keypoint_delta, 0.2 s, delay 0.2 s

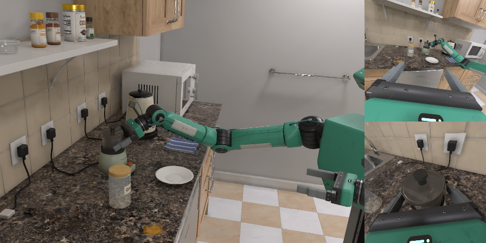R -251 530 1262, -79 47 -39, -44 -1 90, 110. L 372 447 856, -85 7 52, 52 -1 86, 110. Camera 649, 2 32 95, 100 -5 0

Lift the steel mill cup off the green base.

R500500500480499541520499460 L500500500500500500500500500
